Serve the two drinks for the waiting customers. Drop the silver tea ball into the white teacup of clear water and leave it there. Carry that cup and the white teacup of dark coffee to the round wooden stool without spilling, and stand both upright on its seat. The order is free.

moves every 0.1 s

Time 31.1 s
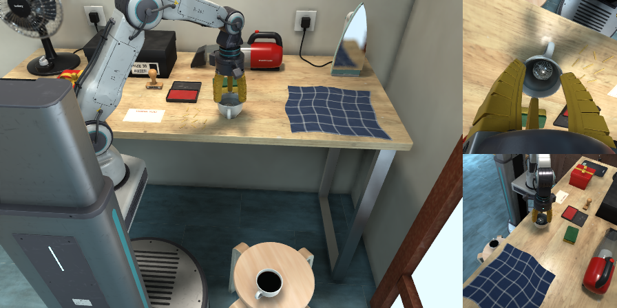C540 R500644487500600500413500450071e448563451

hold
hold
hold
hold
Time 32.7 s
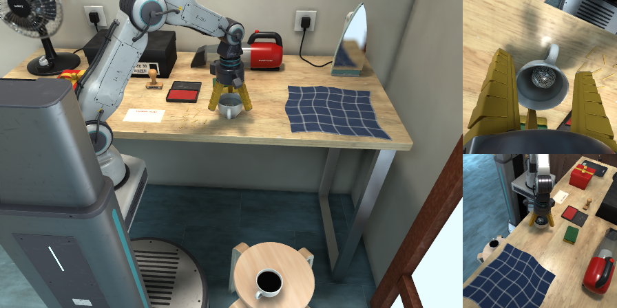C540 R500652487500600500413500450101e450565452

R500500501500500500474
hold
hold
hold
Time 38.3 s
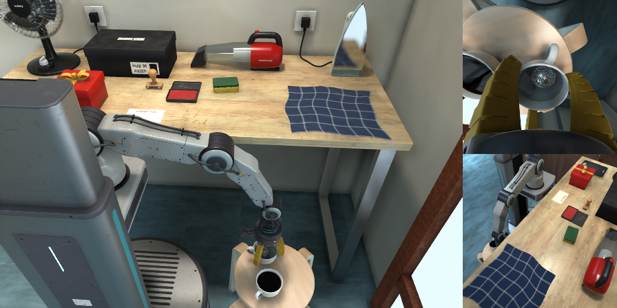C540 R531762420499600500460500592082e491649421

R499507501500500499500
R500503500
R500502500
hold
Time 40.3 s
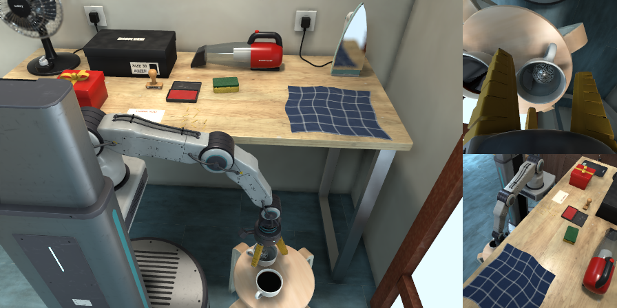C540 R531762420500600500460500592101e492645421

R500450501
R499450500
R499459500
R499472501
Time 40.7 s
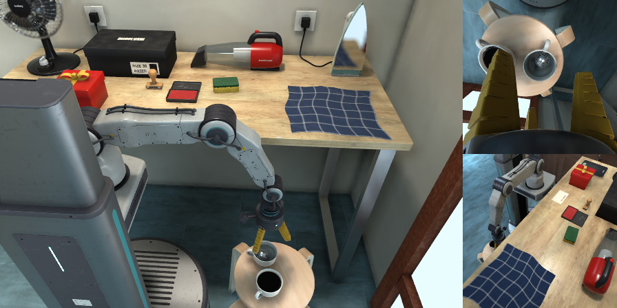C540 R531740420501600500460500592101e493624421

R499485501
hold
hold
hold
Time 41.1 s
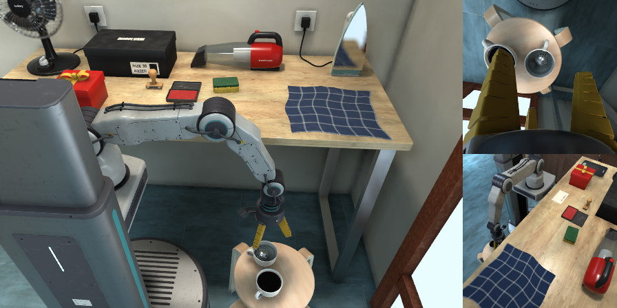C540 R531736420500600500460500592101e492621421

hold
hold
hold
hold
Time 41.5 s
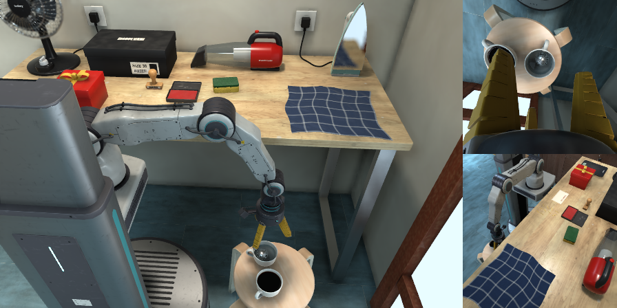C540 R531736420500600500460500592101e492621421

hold
hold
hold
hold
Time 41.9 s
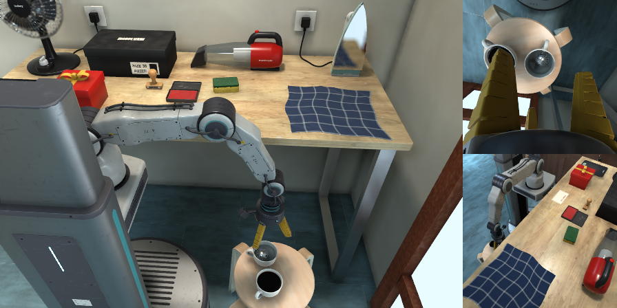C540 R531736420500600500460500592101e492621421

hold
hold
hold
hold
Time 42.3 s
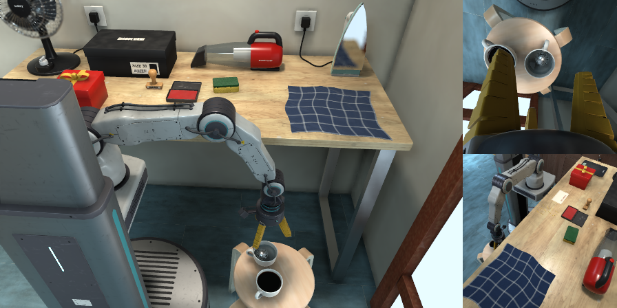C540 R531736420500600500460500592101e492621421

hold
hold
hold
hold
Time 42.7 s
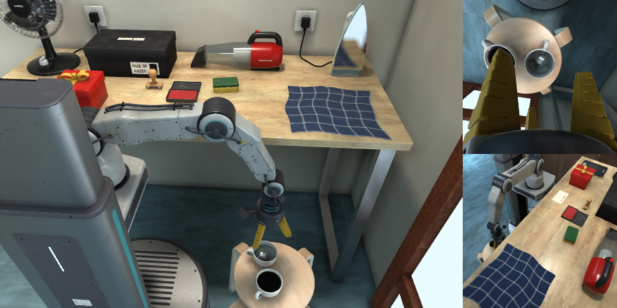C540 R531736420500600500460500592101e492621421

done
